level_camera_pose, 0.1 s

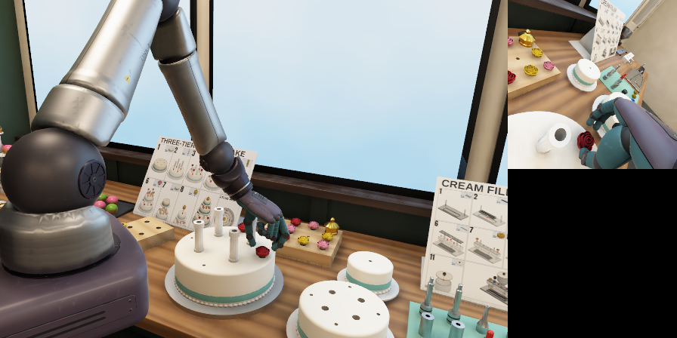R 39 411 800, 0 100 0, 99 0 -13, 37, tips 15 21 124, 24 73 125, 6 73 125, -10 42 63, -22 40 56. Base. Camera 1343, 1 28 96, 100 -4 0
R510603450500600500599500487037t500500500i500500500m500500500r500500500l500500500 B500500500

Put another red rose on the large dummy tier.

R519599458500600500600500498040t500498500i500501500m500501500r500500502l501500502
